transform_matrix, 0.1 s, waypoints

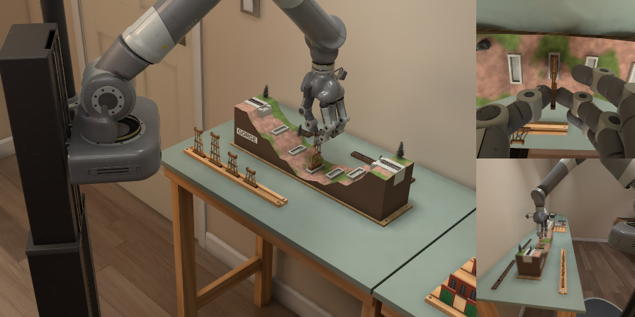R 595 189 143, 0 -1 -100, 59 -80 1, 1, tips 0 -16 176, 30 27 178, 0 8 177, -30 26 178. Base. Camera 170 -1390 1048, 11 84 -52, 99 -12 1
matrix: 0.804 0.594 0.005 0.595 0.594 -0.804 -0.006 0.189 0.001 0.007 -1.000 0.143; gripper: 0.001; thumb: 0.000 -0.016 0.176; index: 0.030 0.027 0.178; middle: 0.000 0.008 0.177; ring: -0.030 0.026 0.178
base: 0.000 0.000 0.000

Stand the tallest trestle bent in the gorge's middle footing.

matrix: 0.804 0.594 0.017 0.595 0.594 -0.804 -0.010 0.189 0.007 0.018 -1.000 0.138; gripper: 0.000; thumb: 0.000 -0.009 0.173; middle: 0.000 -0.003 0.171; ring: -0.030 0.027 0.178
base: 0.001 0.000 0.000
